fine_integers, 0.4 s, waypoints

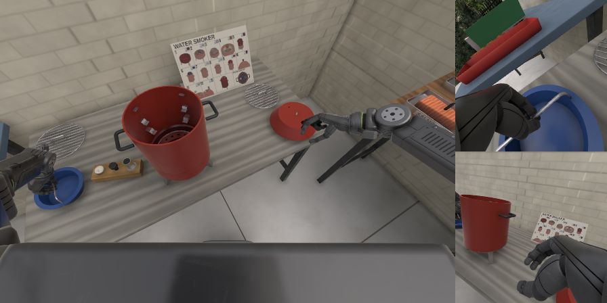R 465 -257 281, -17 54 -82, 80 57 21, 25, tips 13 20 104, 20 58 106, 6 58 105, -9 34 56, -18 33 50. L 380 689 72, 15 1 -99, 49 -87 7, 0, tips 13 -36 103, 18 -44 105, 3 -42 103, -10 -39 102, -23 -44 91. Base. Head 0 59. Camera 121 1 756, 51 0 -86, 0 -100 0
46469,-25728,28058,-11484,-24007,-6092,2518,1294,2031,10446,1993,5783,10561,553,5836,10531,-867,3400,5555,-1816,3254,5008,38040,68873,7170,29980,7896,2359,0,1321,-3583,10320,1837,-4360,10483,339,-4223,10322,-998,-3942,10186,-2309,-4421,9135,0,0,0,15,10304

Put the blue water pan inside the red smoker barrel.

46461,-25751,28055,-11460,-24030,-6082,2543,1305,2008,10448,1991,5789,10559,551,5861,10529,-869,3403,5553,-1794,3253,5019,38062,68733,10710,30005,7795,2345,0,1402,-4705,9878,1701,-3418,10083,346,-4143,10284,-969,-3787,10109,-2294,-4348,9108,1,4,-2,-13,10311
